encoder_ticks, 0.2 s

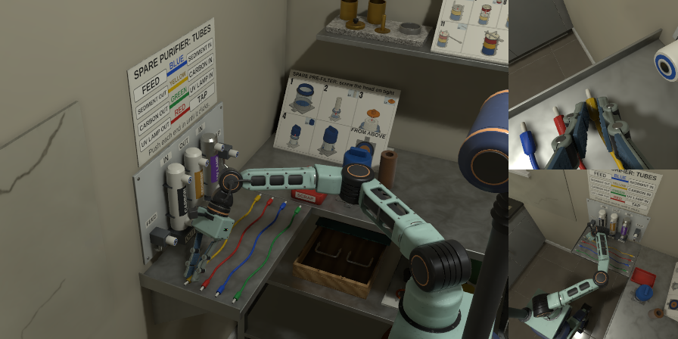R joints 46 89 92 78 115 -68 -48, 661 73 24, 15 55 -82, 97 -26 0, 15. Torso joints 319. Base. Camera -30 1148 1189, 36 -76 -54, -90 -43 0
2573,3065,3097,2933,3359,1279,1504,15,319,0,0,2048

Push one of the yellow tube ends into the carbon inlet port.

2574,3066,3096,2935,3357,1280,1504,0,319,0,0,2048
